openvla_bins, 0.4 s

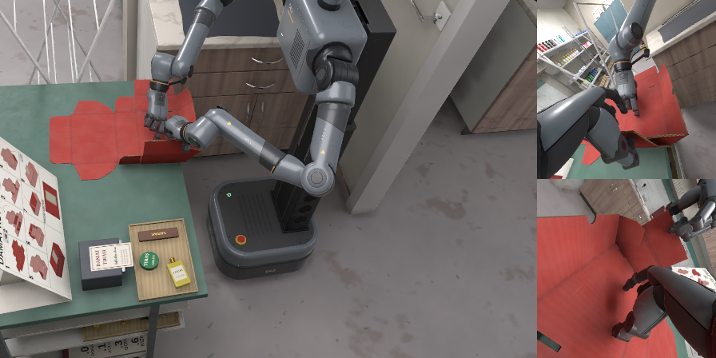R -400 -176 1991, -48 61 63, 25 78 -57, 42, tips 14 8 124, 27 89 125, 6 44 74, -13 40 65. L -289 -126 1848, -28 47 84, 57 78 -25, 27, tips 17 -17 107, 27 -77 109, 6 -44 75, -13 -40 67. Base. Camera 1580, 20 -57 -79

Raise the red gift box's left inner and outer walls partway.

128 128 128 128 128 128 131 128 128 128 128 128 128 128 128 128 128 128 128 120 91 151 120 154 165 73 129 129 128 128 128 128 128 128 128 128 128 128 128 128 128
